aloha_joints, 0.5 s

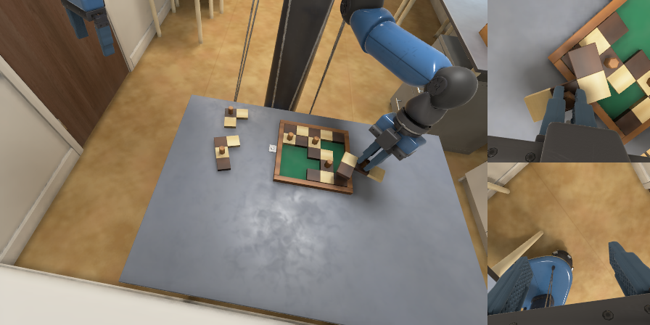R joints 19 7 109 0 -108 164, 471 -350 170, 14 -4 -99, -5 -100 4, 94. L joints 47 -11 110 15 -95 -72, 331 397 78, 24 -12 -96, -46 -89 0, 14. Torso joints 826. Base. Camera 780 282 580, -46 -23 -86, -54 84 6
[0.814, -0.188, 1.924, 0.262, -1.658, -1.255, 0.14, 0.334, 0.117, 1.911, 0.006, -1.881, 2.862, 1.00, 0.826, 0.000, 0.000, 0.000]

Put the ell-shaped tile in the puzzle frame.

[0.796, -0.167, 1.902, 0.279, -1.759, -1.600, 0.00, 0.333, 0.117, 1.911, 0.006, -1.881, 2.862, 1.00, 0.826, 0.000, 0.000, -0.001]
